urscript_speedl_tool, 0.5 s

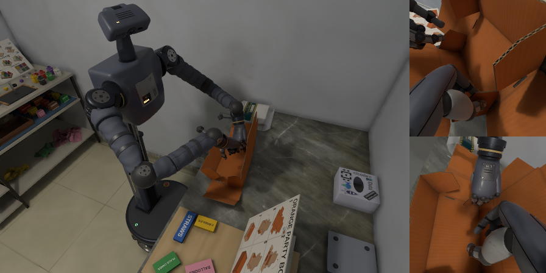R 83 858 821, 4 100 -2, 69 -1 72, 10, tips 15 28 124, 15 62 125, 6 44 74, -10 40 66, -22 39 59. L 174 929 933, 43 90 -6, 32 -9 94, 0, tips 16 -41 124, 16 -53 126, 7 -45 63, -10 -42 56, -22 -42 51. Base. Camera 1875, -2 67 74, 100 3 0

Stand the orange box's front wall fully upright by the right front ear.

speedl(in_tool([0.014, -0.120, -0.017, -0.01, -0.18, -0.09]), a=5) # right
rq_move(231) # right
set_thumb([0.000, 0.002, 0.000]) # right
set_index([-0.001, 0.004, 0.001]) # right
set_middle([0.000, 0.001, 0.000]) # right
set_ring([-0.002, -0.001, 0.001]) # right
set_little([0.002, 0.000, 0.000]) # right
speedl(in_tool([0.000, 0.000, 0.000, 0.00, 0.00, 0.00]), a=5) # left
rq_move(254) # left
set_thumb([0.000, 0.000, 0.000]) # left
set_index([0.000, 0.000, 0.000]) # left
set_middle([0.000, 0.000, 0.000]) # left
set_ring([0.000, 0.000, 0.000]) # left
set_little([0.000, 0.000, 0.000]) # left
set_base([0.000, 0.000, 0.000])
